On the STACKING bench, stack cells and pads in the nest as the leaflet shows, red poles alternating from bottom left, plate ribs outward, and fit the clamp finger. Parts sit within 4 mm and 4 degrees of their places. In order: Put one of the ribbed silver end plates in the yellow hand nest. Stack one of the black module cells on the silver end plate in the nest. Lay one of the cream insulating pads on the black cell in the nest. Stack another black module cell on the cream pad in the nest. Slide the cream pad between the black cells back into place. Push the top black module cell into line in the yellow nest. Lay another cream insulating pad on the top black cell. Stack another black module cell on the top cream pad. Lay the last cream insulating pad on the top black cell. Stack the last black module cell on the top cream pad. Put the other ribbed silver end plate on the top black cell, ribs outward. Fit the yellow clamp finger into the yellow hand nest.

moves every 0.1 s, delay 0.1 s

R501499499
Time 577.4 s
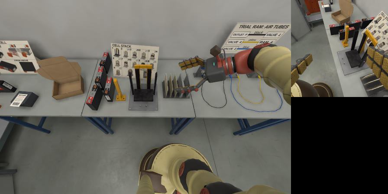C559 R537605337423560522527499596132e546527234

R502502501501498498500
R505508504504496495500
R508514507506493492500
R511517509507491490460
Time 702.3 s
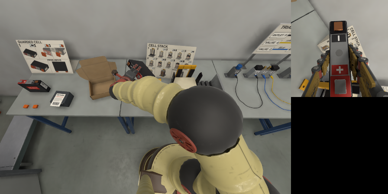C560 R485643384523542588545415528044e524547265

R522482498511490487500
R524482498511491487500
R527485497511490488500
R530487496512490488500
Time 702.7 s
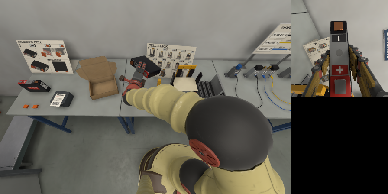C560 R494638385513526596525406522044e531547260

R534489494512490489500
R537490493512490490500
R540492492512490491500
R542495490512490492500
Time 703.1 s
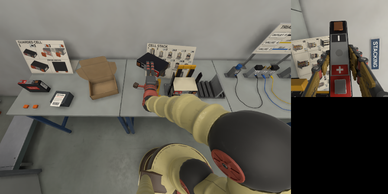C560 R507636383496510599509401510044e540549254

R542497489511491494500
R542497489510491495500
R540497489508492496500e511512501
R540498488507492497500
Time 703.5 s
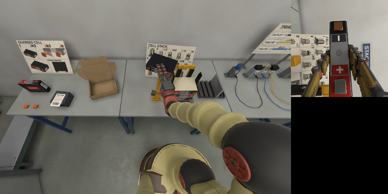C560 R524637379479499598501400499044e547552251

R539498488507493498500
R540497488507493499500
R540499488505493499500
R542500487504492499500
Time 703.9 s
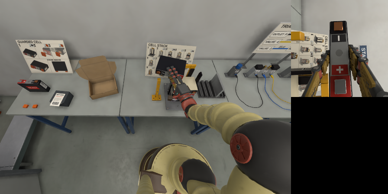C560 R540638373465496593499400495044e552553252

R545499486504492500500
R547499485503492501500
R548499484501491501500
R546499484501491500500
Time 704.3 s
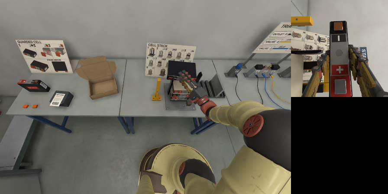C560 R558640366450497587500400496044e560554258

R541498485501493500500
R532497488501495501500
R518496494501497501500
R505495499
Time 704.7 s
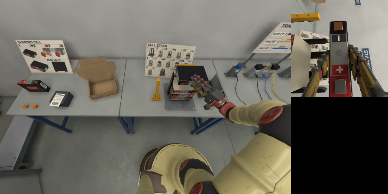C560 R574642360440501580500400501044e571556261

Re501509503
hold
hold
R500495499505500501500
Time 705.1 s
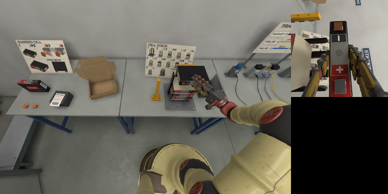C560 R574641361440502580500400502044e572556261

hold
R500502499
R501513499504501500500
R500520499
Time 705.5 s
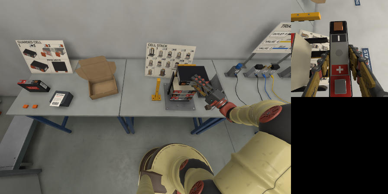C560 R574643361440500580500400500044e573557262

R500517499504501501500
R500515499
R500519498
R499526498
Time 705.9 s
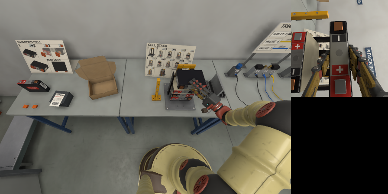C560 R574653361441499581500400499044e577563267

R499533498
R499531499
R499521499
R499509498
